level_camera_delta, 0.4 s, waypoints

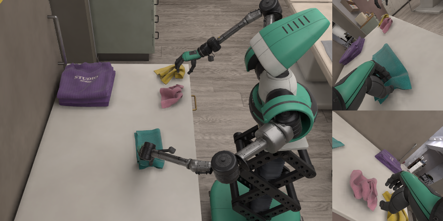R 106 1199 1660, -27 96 1, -96 -27 -2, 45, tips 15 17 125, 21 77 126, 4 77 125, -12 77 122, -27 80 109. L -62 1319 1121, -1 100 4, 10 4 -99, 13, tips 15 -31 125, 21 -59 126, 4 -59 125, -13 -58 122, -28 -58 109. Base. Camera 2139, 1 67 74, 100 -1 0

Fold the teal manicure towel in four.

R499500500500500500499t500500500m500501500r500500500l500500500 L500505504500501500487t500498500i500512498m500508500r500510500l500508500 B500500500
